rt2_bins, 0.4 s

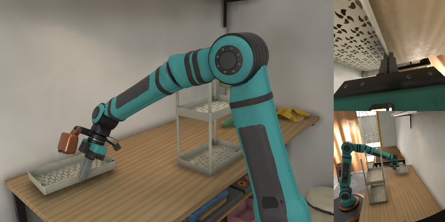R 757 71 42, 14 51 -85, -96 27 0, 2. Base. Camera -16 685 518, 53 -81 -26, -84 -54 -4

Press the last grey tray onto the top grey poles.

0 128 126 176 129 126 84 255 128 128 128
